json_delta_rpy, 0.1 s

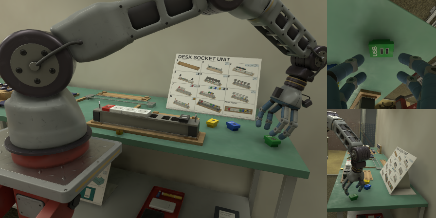R 677 -526 59, -15 29 -94, -90 -44 0, 58, tips 18 -37 147, 18 37 147, -18 36 147, -18 -37 147. Base. Camera -65 -368 322, 91 27 -30, 30 -95 4

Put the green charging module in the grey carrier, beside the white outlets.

{"arm": {"position": {"x": -0.1, "y": 0.3, "z": -6.3}, "rotation": {"roll": -0.2, "pitch": -0.1, "yaw": -0.2}}}
